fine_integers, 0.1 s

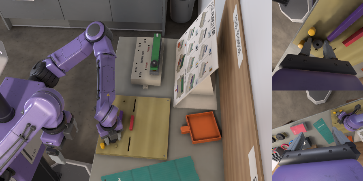R 346 -101 354, 0 1 -100, 1 100 1, 94. L 390 99 16, 0 0 -100, 80 59 -1, 41. Base. Camera 677 -423 1148, -18 56 -81, 97 23 -6
34603,-10062,35371,136,31397,220,9400,38978,9899,1551,-14142,-28028,81,4126,0,0,0

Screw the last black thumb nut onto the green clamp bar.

34600,-10053,35376,138,31396,221,9400,38917,9837,1539,-14138,-28030,82,126,-19,-1,3
